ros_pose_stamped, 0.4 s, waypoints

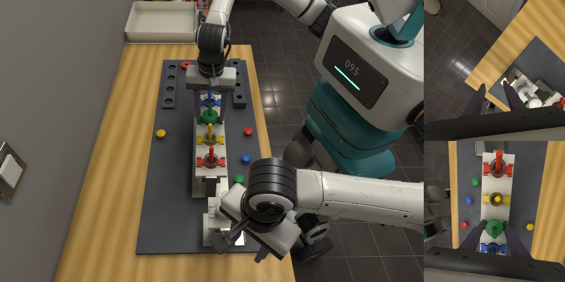R 478 -133 163, 0 0 -100, 91 -42 0, 59. L 548 268 195, 0 0 -100, 47 -88 0, 50. Base. Camera 691 401 777, -23 -57 -79, -93 36 2
right_pose: {position: {x: 0.4777, y: -0.1331, z: 0.1633}, orientation: {x: 0.843, y: 0.537, z: 0.001, w: 0.000}}
right_gripper: {position: 0.0594}
left_pose: {position: {x: 0.5478, y: 0.2678, z: 0.1953}, orientation: {x: 0.970, y: 0.242, z: -0.001, w: 0.000}}
left_gripper: {position: 0.0500}
base: {forward: 0.0000, left: 0.0000, turn_left: 0.000}

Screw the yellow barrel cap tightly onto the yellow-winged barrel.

right_pose: {position: {x: 0.4782, y: -0.1345, z: 0.1804}, orientation: {x: 0.843, y: 0.538, z: 0.001, w: 0.001}}
left_pose: {position: {x: 0.5479, y: 0.2678, z: 0.1953}, orientation: {x: 0.970, y: 0.242, z: -0.002, w: 0.000}}
base: {forward: 0.0001, left: 0.0001, turn_left: 0.000}
